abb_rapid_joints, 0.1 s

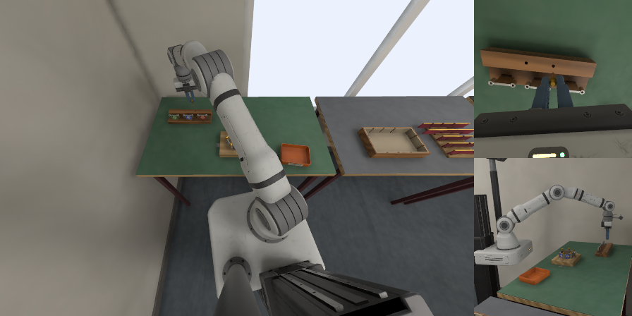R joints -19 56 57 0 68 19, 728 230 118, -2 0 -100, 0 -100 0, 11. Torso joints 491. Base. Camera -11 136 706, 49 -11 -87, -21 -98 0
MoveAbsJ [-18.9,56.4,56.6,0.2,67.9,18.9], vmax, fine, tool0;
g_MoveTo 11.0;
Set_torso [491.4];
Set_base [0.0,0.0,0.0];

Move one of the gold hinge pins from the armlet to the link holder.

MoveAbsJ [-19.0,57.7,56.1,0.1,66.7,19.1], vmax, fine, tool0;
g_MoveTo 0.0;
